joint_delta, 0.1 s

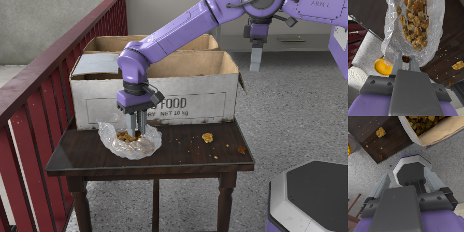R joints 120 14 71 112 90 83 -115, 358 29 719, 0 0 -100, 0 -100 0, 94. L joints 105 1 -9 48 27 -64 -32, 662 292 574, 5 0 -100, -65 -76 -3, 21. Torso joints 479. Camera 338 1041 1027, 24 -86 -45, -96 -27 -1

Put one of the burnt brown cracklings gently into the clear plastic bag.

L436501500452493528497498
